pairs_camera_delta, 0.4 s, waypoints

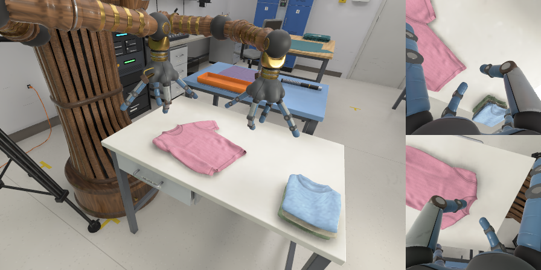R -163 -119 826, -6 82 57, -46 -53 71, 50, tips 0 -35 179, 146 0 157, 0 35 179, -146 0 158. L 211 -49 796, -6 82 57, 66 -39 64, 50, tips 0 35 179, 146 0 158, 0 -35 179, -146 0 158. Base. Camera 1231, 6 -82 -57

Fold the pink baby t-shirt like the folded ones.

R: position x=+23 y=-1 z=+24 rotation rx=+1.6 ry=-20.7 rz=-14.3 thumb thumb_x=+0 thumb_y=+0 thumb_z=+0 index index_x=+0 index_y=+0 index_z=+0 middle middle_x=+0 middle_y=+0 middle_z=+0 ring ring_x=+0 ring_y=+0 ring_z=+0 | L: position x=-22 y=+19 z=-7 rotation rx=-0.6 ry=+3.3 rz=+2.5 grip=-1 index index_x=+0 index_y=+0 index_z=+0 middle middle_x=+0 middle_y=+0 middle_z=+0 ring ring_x=+0 ring_y=+0 ring_z=+0 | base forward=+0 left=+0 turn_left=+0.0
